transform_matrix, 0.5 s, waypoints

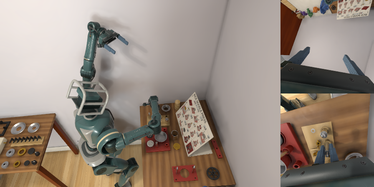R 516 -39 844, 0 0 -100, 51 86 0, 15. L 346 19 1596, 33 -86 -39, 91 40 -10, 110. Base. Camera -5 -880 2212, 30 61 -73, 84 -53 -10
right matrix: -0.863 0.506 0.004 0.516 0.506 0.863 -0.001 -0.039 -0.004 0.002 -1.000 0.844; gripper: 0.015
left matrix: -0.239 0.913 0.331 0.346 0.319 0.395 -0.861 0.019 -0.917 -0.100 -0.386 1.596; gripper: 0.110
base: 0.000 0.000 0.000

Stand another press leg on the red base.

right matrix: -0.863 0.506 0.004 0.516 0.506 0.863 -0.001 -0.042 -0.004 0.002 -1.000 0.908; gripper: 0.000
